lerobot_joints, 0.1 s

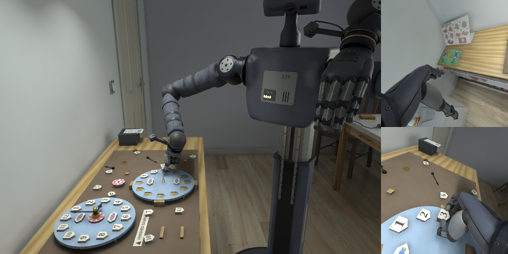R joints 26 68 -69 117 46 -106 -161, 285 -435 47, 18 -22 -96, -78 -63 0, 13, tips 17 27 107, 17 66 108, 6 45 63, -10 43 56, -22 41 51. L joints 89 64 -55 122 76 -98 52, 475 268 456, 0 0 -100, -100 0 0, 96, tips 15 12 123, 21 -106 124, 4 -106 125, -12 -107 122, -28 -104 102. Torso joints 807. Base. Camera 1042 403 607, -71 -64 -30, -66 75 -2
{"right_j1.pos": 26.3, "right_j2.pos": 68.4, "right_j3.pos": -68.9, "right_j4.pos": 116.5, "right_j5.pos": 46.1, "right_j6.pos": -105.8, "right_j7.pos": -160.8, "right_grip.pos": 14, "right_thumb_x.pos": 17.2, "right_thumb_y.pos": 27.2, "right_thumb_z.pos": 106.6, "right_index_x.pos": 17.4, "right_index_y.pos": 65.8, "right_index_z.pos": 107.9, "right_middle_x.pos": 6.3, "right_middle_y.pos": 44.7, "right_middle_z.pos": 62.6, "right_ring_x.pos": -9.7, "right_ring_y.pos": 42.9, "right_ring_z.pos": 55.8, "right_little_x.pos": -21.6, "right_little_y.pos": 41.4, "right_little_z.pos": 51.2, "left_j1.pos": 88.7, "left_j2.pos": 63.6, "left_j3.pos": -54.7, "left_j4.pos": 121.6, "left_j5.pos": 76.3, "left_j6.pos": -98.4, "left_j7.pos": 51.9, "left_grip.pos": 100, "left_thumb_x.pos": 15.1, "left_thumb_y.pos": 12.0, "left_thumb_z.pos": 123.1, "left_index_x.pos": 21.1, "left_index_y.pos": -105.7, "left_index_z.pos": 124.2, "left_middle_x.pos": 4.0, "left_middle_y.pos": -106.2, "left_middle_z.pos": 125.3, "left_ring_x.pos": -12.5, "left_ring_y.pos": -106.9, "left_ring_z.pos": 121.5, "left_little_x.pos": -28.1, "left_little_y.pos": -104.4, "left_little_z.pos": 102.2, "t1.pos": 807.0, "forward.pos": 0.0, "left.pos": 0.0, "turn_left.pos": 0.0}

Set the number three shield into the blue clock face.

{"right_j1.pos": 26.3, "right_j2.pos": 68.3, "right_j3.pos": -69.6, "right_j4.pos": 117.0, "right_j5.pos": 44.7, "right_j6.pos": -105.6, "right_j7.pos": -161.7, "right_grip.pos": 0, "right_thumb_x.pos": 16.9, "right_thumb_y.pos": 32.2, "right_thumb_z.pos": 104.4, "right_index_x.pos": 18.6, "right_index_y.pos": 58.9, "right_index_z.pos": 105.4, "right_middle_x.pos": 6.3, "right_middle_y.pos": 44.7, "right_middle_z.pos": 62.5, "right_ring_x.pos": -9.9, "right_ring_y.pos": 43.2, "right_ring_z.pos": 55.6, "right_little_x.pos": -21.2, "right_little_y.pos": 41.4, "right_little_z.pos": 51.2, "left_j1.pos": 88.7, "left_j2.pos": 63.6, "left_j3.pos": -54.7, "left_j4.pos": 121.6, "left_j5.pos": 76.3, "left_j6.pos": -98.4, "left_j7.pos": 51.9, "left_grip.pos": 100, "left_thumb_x.pos": 15.1, "left_thumb_y.pos": 12.0, "left_thumb_z.pos": 123.1, "left_index_x.pos": 21.1, "left_index_y.pos": -105.7, "left_index_z.pos": 124.2, "left_middle_x.pos": 4.0, "left_middle_y.pos": -106.2, "left_middle_z.pos": 125.3, "left_ring_x.pos": -12.5, "left_ring_y.pos": -106.9, "left_ring_z.pos": 121.5, "left_little_x.pos": -28.1, "left_little_y.pos": -104.4, "left_little_z.pos": 102.2, "t1.pos": 807.0, "forward.pos": 0.0, "left.pos": 0.0, "turn_left.pos": 0.0}
